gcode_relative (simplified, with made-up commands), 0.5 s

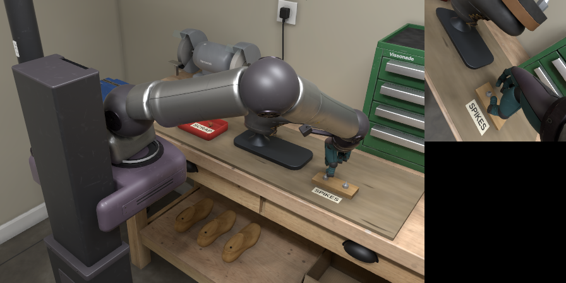R 498 -298 55, 0 0 -100, 86 51 0, 14, tips 17 26 106, 17 68 107, 6 43 74, -10 40 66, -22 39 60. Base. Camera -453 -669 727, 66 55 -51, 65 -76 1

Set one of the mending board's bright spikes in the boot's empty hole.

G91 G1 X-0.3 Y0.4 Z-26.0 A0.0 B0.0 C0.0 S14.3
